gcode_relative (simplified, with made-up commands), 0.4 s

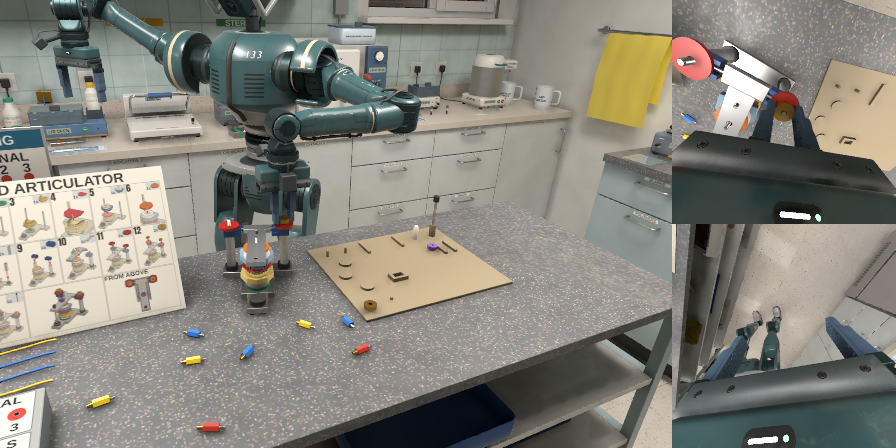R 375 -301 341, 0 0 -100, 0 -100 0, 110. L 433 320 146, 0 -1 -100, -75 66 0, 25. Base. Camera 1299 813 600, -83 -35 -43, -40 92 3

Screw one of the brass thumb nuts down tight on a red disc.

T2 G91 G1 X-0.1 Y-0.3 Z-0.4 A0.0 B0.0 C-0.2 S38.5
